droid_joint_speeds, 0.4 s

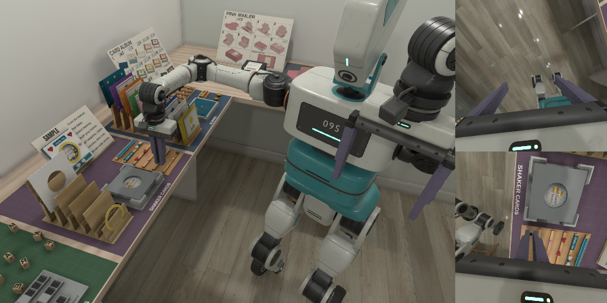R joints 76 83 -70 104 -90 97 -2, 389 -461 906, 0 0 -100, 37 -93 0, 9. L joints 156 27 -125 80 -36 104 -139, 399 187 1219, 0 0 -100, 0 -100 0, 128. Torso joints 311. Base. Camera 875 231 1603, -61 -49 -62, -65 75 4

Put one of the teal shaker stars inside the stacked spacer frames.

[0.22, -0.73, -0.14, -0.90, -0.20, 0.06, -0.21, 0.94, 0.00, 0.00, 0.00, 0.01, 0.00, 0.00, 0.00, 0.00, 0.001, 0.000, 0.000, 0.000]
